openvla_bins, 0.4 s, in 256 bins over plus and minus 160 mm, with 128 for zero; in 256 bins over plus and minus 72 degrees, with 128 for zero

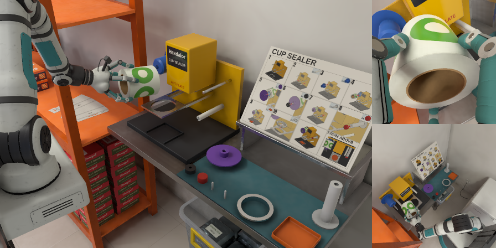R -230 -161 1302, 81 6 58, -20 96 17, 117, tips 0 -67 147, 62 -20 147, 39 54 147, -39 53 147, -61 -20 147. Base. Camera 1619, 0 -85 -53

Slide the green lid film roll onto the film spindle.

97 114 166 125 119 110 165 128 128 128 128 128 128 128 128 128 128 128 128 128 128 128 128 128 128
